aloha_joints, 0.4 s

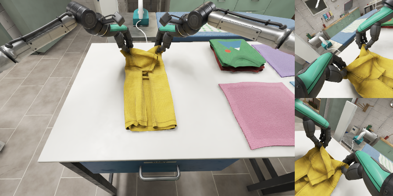R joints 95 33 -89 76 79 -43 28, 670 -52 961, 5 25 -97, 92 37 15, 0, tips 16 50 120, 21 62 126, 4 60 126, -12 53 121, -28 55 109. L joints 82 35 -69 79 70 -52 23, 666 80 965, 6 -24 -97, -92 37 -15, 0, tips 16 -48 120, 22 -60 125, 4 -59 125, -13 -55 122, -27 -57 109. Torso joints 235. Base. Head 0 42. Camera 141 0 1282, 65 0 -76, 0 -100 0
[1.433, 0.617, -1.210, 1.380, 1.218, -0.903, 0.404, 0.00, 0.016, -0.048, 0.120, 0.022, -0.060, 0.125, 0.004, -0.059, 0.125, -0.013, -0.055, 0.122, -0.027, -0.057, 0.109, 1.653, 0.574, -1.550, 1.326, 1.383, -0.746, 0.487, 0.00, 0.016, 0.050, 0.120, 0.021, 0.062, 0.126, 0.004, 0.060, 0.126, -0.012, 0.053, 0.121, -0.028, 0.055, 0.109, 0.235, 0.000, 0.000, 0.000, -0.002, 0.734]

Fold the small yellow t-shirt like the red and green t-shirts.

[1.439, 0.702, -1.213, 1.528, 1.164, -0.854, 0.495, 0.00, 0.017, -0.055, 0.118, 0.021, -0.050, 0.122, 0.005, -0.055, 0.123, -0.013, -0.055, 0.122, -0.027, -0.057, 0.109, 1.671, 0.668, -1.539, 1.484, 1.290, -0.706, 0.585, 0.00, 0.017, 0.055, 0.117, 0.020, 0.047, 0.121, 0.004, 0.054, 0.123, -0.012, 0.053, 0.121, -0.028, 0.055, 0.109, 0.236, 0.000, 0.000, 0.000, -0.003, 0.734]
